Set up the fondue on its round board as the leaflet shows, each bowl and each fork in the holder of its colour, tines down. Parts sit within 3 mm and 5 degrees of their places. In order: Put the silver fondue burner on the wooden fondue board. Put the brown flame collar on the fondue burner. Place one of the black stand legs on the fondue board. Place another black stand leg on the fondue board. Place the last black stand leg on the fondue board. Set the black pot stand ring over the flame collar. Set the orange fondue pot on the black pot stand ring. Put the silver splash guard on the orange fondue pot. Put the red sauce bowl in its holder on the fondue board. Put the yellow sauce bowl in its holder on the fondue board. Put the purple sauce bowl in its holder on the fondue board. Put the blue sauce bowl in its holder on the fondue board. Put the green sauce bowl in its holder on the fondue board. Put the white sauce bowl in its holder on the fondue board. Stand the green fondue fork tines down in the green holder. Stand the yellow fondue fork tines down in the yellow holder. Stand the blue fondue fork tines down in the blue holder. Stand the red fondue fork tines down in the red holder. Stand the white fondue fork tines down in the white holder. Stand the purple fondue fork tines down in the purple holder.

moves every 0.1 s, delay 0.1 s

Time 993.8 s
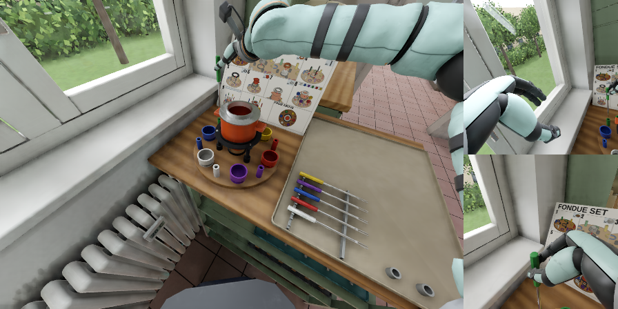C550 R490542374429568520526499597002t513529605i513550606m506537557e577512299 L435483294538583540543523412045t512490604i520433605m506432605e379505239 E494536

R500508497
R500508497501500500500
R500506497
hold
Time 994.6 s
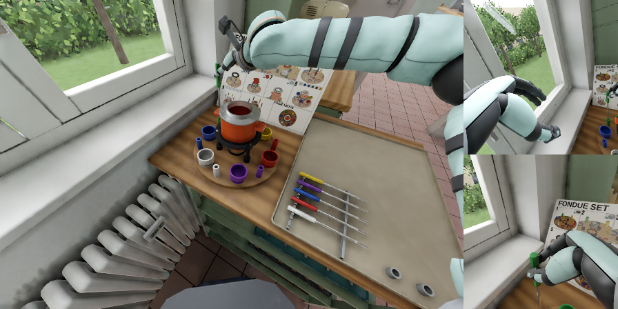C550 R490547373429567520526498597002t513529605i513550606m506537557e577514300 L435483294538583540543523412045t512490604i520433605m506432605e379505239 E494536

R501498498499500500500
R501497498498500501500
hold
hold
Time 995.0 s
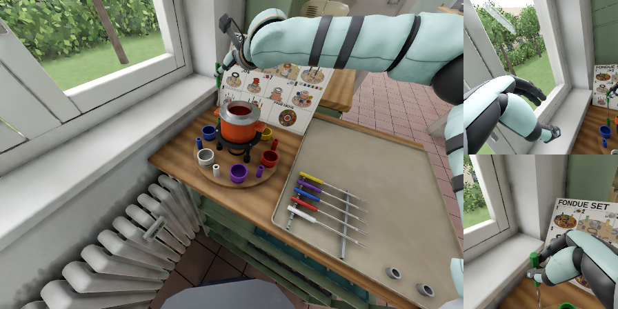C550 R490546373428567519526500597002t513529605i513550606m506537557e577514300 L435483294538583540543523412045t512490604i520433605m506432605e379505239 E494536

hold
R502502499
R502505500
R501503500
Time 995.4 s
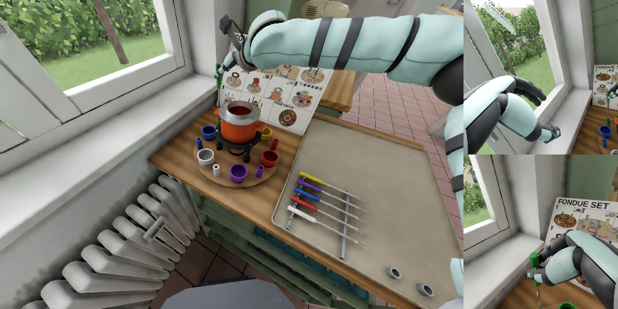C550 R490548373428567519526500597002t513529605i513550606m506537557e577515300 L435483294538583540543523412045t512490604i520433605m506432605e379505239 E494536

hold
hold
R501507497
R502516497501500500500
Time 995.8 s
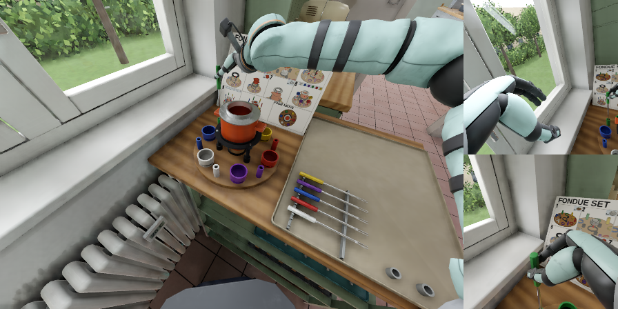C550 R490550373429567519526500597002t513529605i513550606m506537557e578516300 L435483294538583540543523412045t512490604i520433605m506432605e379505239 E494536

R503518497
R503517497
R502513498501500500500
R501509498
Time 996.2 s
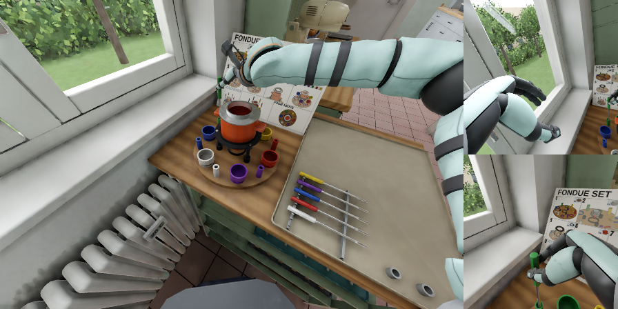C550 R491558372429567520526499597002t513529605i513550606m506537557e579520301 L435483294538584540543523412045t512490604i520433605m506432605e379505239 E494536

R500504498e496501502
hold
R501499499
hold
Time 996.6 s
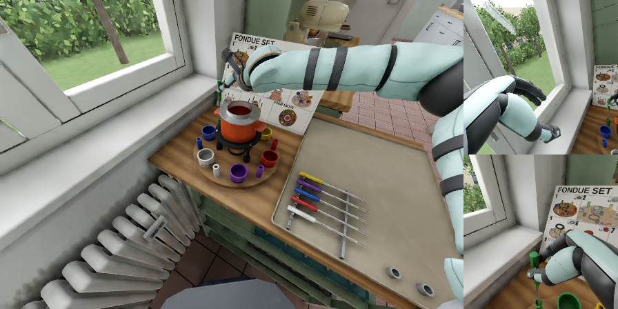C550 R491559372429567520526498597002t513529605i513550606m506537557e579520302 L435483294538583540543523412045t512490604i520433605m506432605e379505239 E494536

Rt500504499i500496499
Rt500501500i500499500
Rt500499500i500501500
Rt500498500i500501500
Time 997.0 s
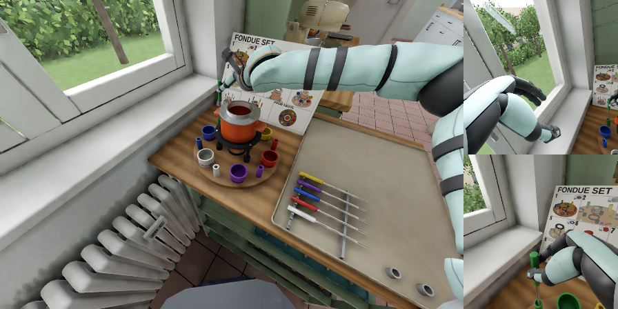C550 R491559372429567520526498597003t513528605i513551606m506537557e579520302 L435483294538583540543523412045t512490604i520433605m506432605e379505239 E494536

Rt500498500i500502500
Rt500497500i500503500
R502497498t500495500i500506500m500500501
R507489497t500494499i500506499m500500502
R512480496
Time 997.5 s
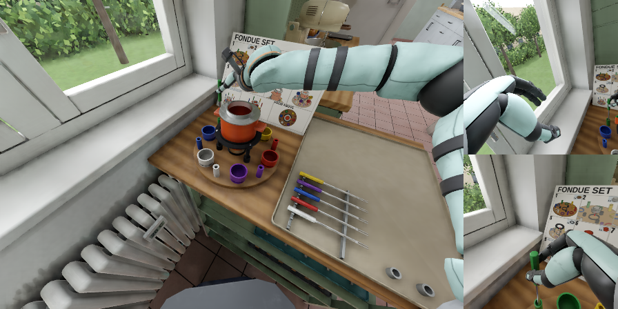C550 R491558372429567520526499597009t513524605i513555606m506537557e580519301 L435483294538583540543523412045t512490604i520433605m506432605e379505239 E494536

R512473495t500498500m500500502
R510470496i499500500m500500502
R505475497m500500503
R502483499m500500502
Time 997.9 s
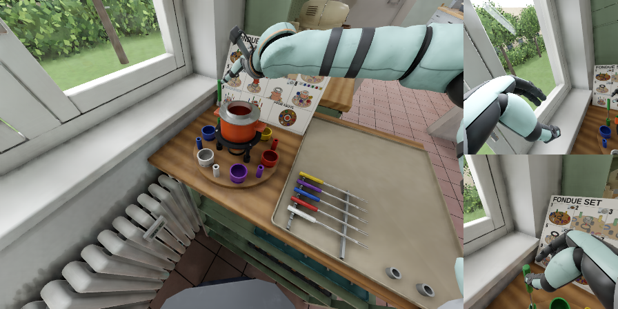C550 R496547371429567520526498597013t513521605i513558605m506537560e583514298 L435483294538583540543523412045t512490604i520433605m506432605e379505239 E494536

R501491500m500500502
hold
hold
hold
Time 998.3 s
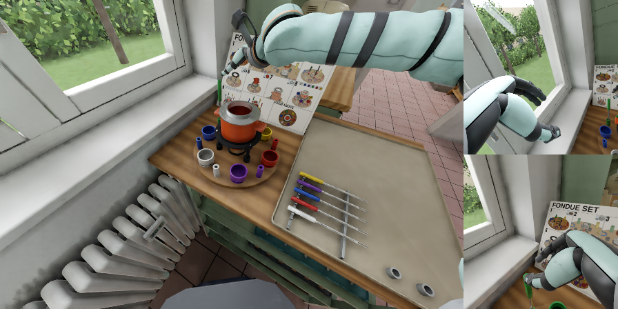C550 R496544371429567520526498597013t513521605i512558605m506536562e583513297 L435483294538584540543523412045t512490604i520433605m506432605e379505239 E494536

B498500496
B492500483
B483501466
B475501452
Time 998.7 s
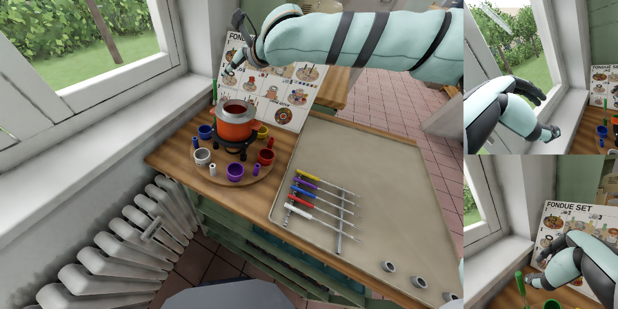C550 R496545370429567520526499597013t513521605i512557605m506536562e584512295 L435483294538584540543522412045t512490604i520433605m506432605e380505237 E494536

B471501443
B469502439
B470502441
B475501450
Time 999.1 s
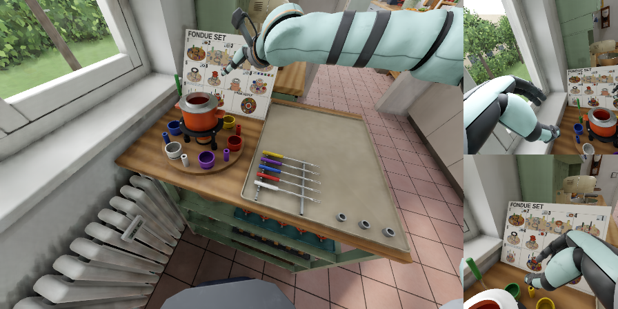C549 R496544371428567520526498597013t513521605i512557605m506536562e582513298 L435483294537583540543523413045t512490604i520433605m506432605e378505239 E494536

B482500463
B491500480
hold
hold
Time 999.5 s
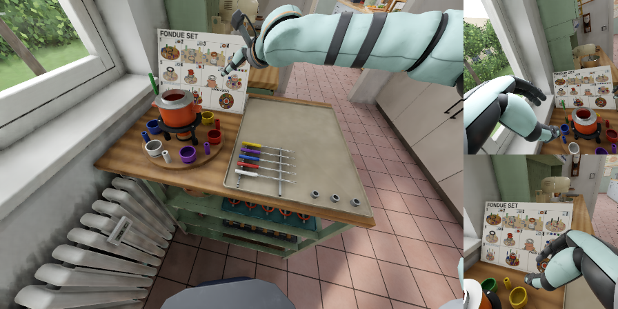C549 R496544372428567520526498597013t513521605i512557605m506536562e582513298 L435483295538584540543523412045t512490604i520433605m506432605e379505240 E494536

hold
hold
hold
hold
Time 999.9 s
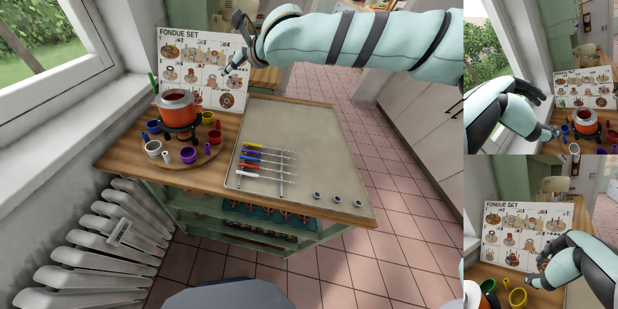C550 R496544371429567520526498597013t513521605i512557605m506536562e583513297 L435483294538583540543523412045t512490604i520433605m506432605e379505239 E494536

hold
hold
hold
R501497498500500499500
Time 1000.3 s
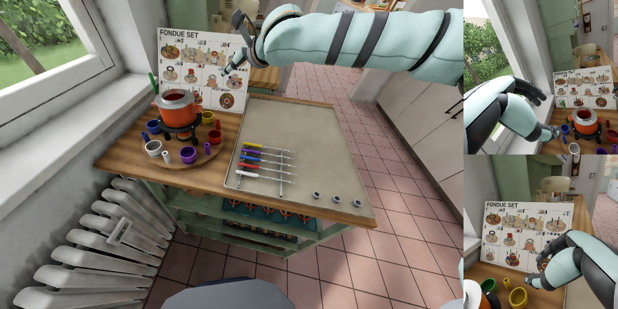C550 R496544371429567520526499597013t513521605i512557605m506536562e583513297 L435483294538584540543523412045t512490604i520433605m506432605e379505239 E494536

R503492496499500496500
R505489494498500492500
R507495492497500487500
R508503490496499483500
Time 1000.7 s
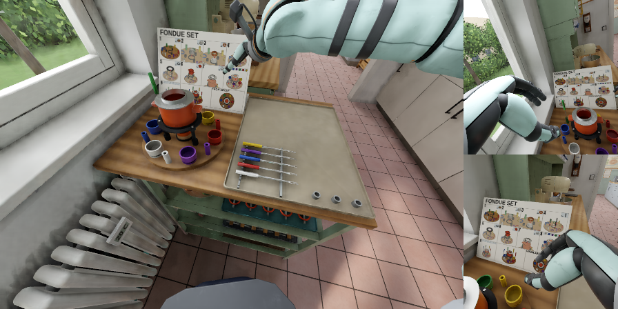C550 R498542369437576518526498597013t513521605i512557605m506536562e581509296 L435483294538583540543523412045t512490604i520433605m506432605e379505239 E494536

R509509490495499482500
R509513490495500482500
R508514489496500482500
R508516490496499482500
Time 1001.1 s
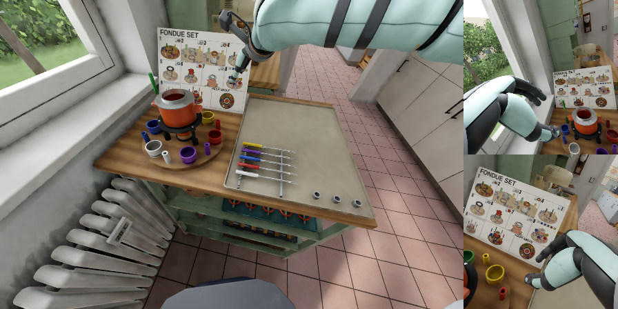C550 R502549365460591512524498597013t513521605i512557605m506536562e577506295 L435483294538584540543523412045t512490604i520433605m506432605e379505239 E494536

R508517490495499482500
R509519490495500482500
R508520490496500482500
R508520490496500482500
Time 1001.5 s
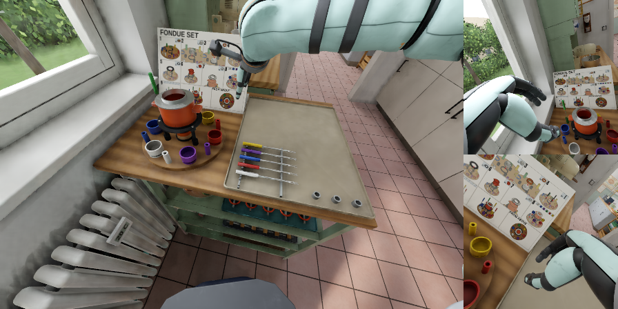C550 R507558360487599505523498597013t513521605i512557605m506536562e571505296 L435483294538584540543523412045t512490604i520433605m506432605e379505239 E494536

R509522489495500482500
R508524489495499483500
R508525490496499483500e478503505
R509526490496500482500
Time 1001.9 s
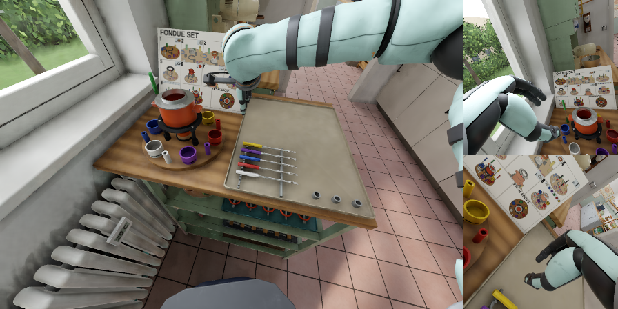C550 R511569356514599498522499598013t513521605i512557605m506536562e564505298 L435483294538584540543523412045t512490604i520433605m506432605e379505239 E494536

R509528490495500482500
R508531490495500482500
R508534490496499483500
R507534491496499486500
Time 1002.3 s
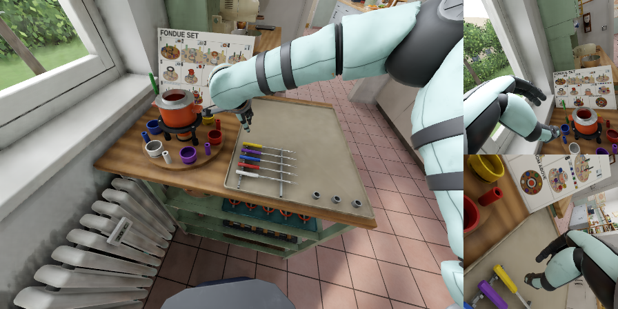C550 R515584352540591492521500598013t513521605i512557605m506536562e553510301 L435483294538583540543523412045t512490604i520433605m506432605e379505239 E494536

R505528494497500491500
R503519497499500495500
R502509498
hold
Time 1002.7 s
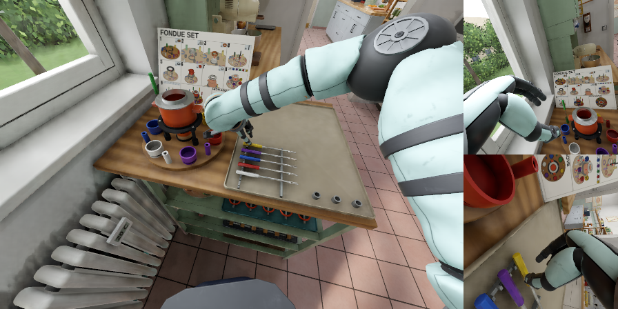C550 R517593350549587490520500598013t513521605i512557605m506536562e548515303 L435483294538583540543523412045t512490604i520433605m506432605e379505239 E494536

R502499498
hold
R501500499
R502506499
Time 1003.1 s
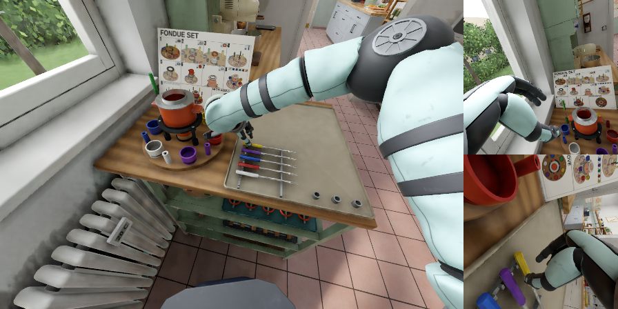C550 R517594350549587490520500598013t513521605i512557605m506536562e549515303 L435483294538583540543523412045t512490604i520433605m506432605e379505239 E494536

R503511499
R502511499500499500500
R501508499t500504500i500497500
R501504498t500506500i500494500
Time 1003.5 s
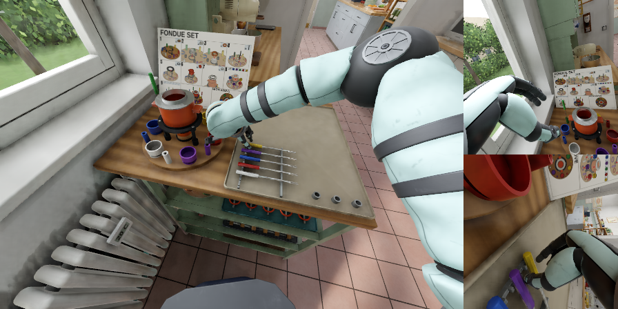C550 R518599350549587490520500598012t513522605i512557605m506536562e548518304 L435483294538583540543523412045t512490604i520433605m506432605e379505239 E494536

Rt500506500
R501499499t500506500i501494500
Rt500506500i501494500
Rt500506500i501494500
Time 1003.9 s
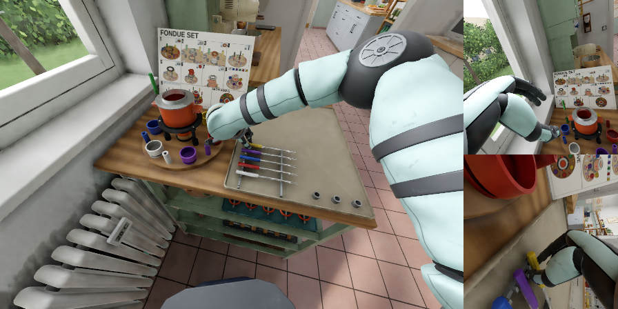C550 R518599350549587490520500598003t513528605i513551606m506536562e548518304 L435483294538583540543523412045t512490604i520433605m506432605e379505239 E494536

Rt500503499i500497499
Rt501507497i501493497m500500499
Rt501508497i501492497m500500497
Rt501510497i502491497
